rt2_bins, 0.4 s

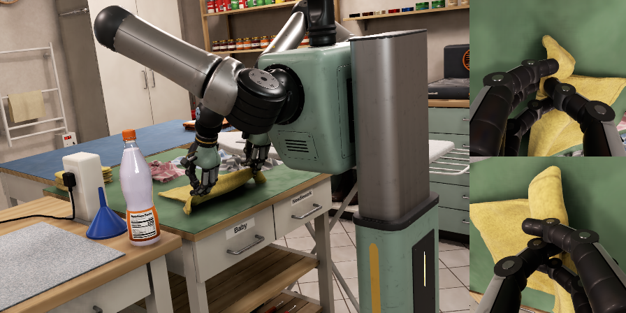R 432 -128 940, 37 0 -93, -91 20 -36, 0, tips 0 9 139, 23 -15 139, 0 22 152, -23 -14 138. L 417 115 934, 36 -1 -93, 93 10 36, 0, tips 0 5 144, 23 1 144, 0 -13 148, -23 6 144. Base. Camera -607 1011 1347, 68 -70 -24, -73 -67 -10

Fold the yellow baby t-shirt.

0 117 133 166 130 146 120 255 128 128 128 128 128 128 128 128 128 128 128 128 118 131 174 129 149 124 255 128 128 128 128 128 128 128 128 128 128 128 128 128 128 128
